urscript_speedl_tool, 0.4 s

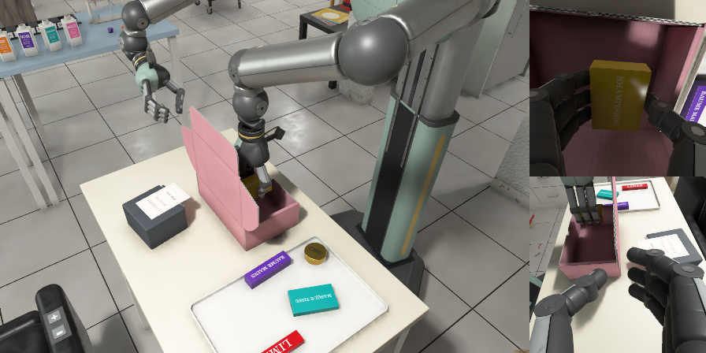R -250 585 934, 49 50 -71, -82 0 -57, 21, tips 0 -21 145, 23 19 146, 0 19 146, -23 19 146. L -30 685 754, 0 100 -1, 57 -1 -82, 50, tips 0 34 145, 23 -34 146, 0 -34 146, -23 -34 146. Base. Camera 805, 0 66 75, 100 0 0

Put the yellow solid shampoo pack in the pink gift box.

speedl(in_tool([0.001, 0.000, 0.001, 0.00, 0.00, 0.00]), a=5) # right
rq_move(211) # right
set_thumb([0.000, 0.000, 0.000]) # right
set_index([0.000, 0.000, 0.000]) # right
set_middle([0.000, 0.000, 0.000]) # right
set_ring([0.000, 0.000, 0.000]) # right
speedl(in_tool([-0.001, -0.017, 0.000, 0.00, 0.00, 0.00]), a=5) # left
rq_move(183) # left
set_thumb([0.000, 0.000, 0.000]) # left
set_index([0.000, 0.000, 0.000]) # left
set_middle([0.000, 0.000, 0.000]) # left
set_ring([0.000, 0.000, 0.000]) # left
set_base([0.000, 0.000, 0.000])
